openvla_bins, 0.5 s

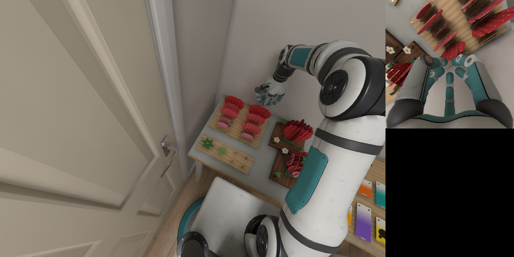R 366 -139 818, 0 50 87, 50 -75 43, 25, tips 0 -20 146, 19 -6 146, 12 16 146, -12 16 146, -19 -6 147. Base. Camera 831, 0 -50 -87

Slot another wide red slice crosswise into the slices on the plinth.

127 132 136 128 128 126 41 128 128 128 128 128 128 128 128 128 128 128 128 128 128 128 128 128 128
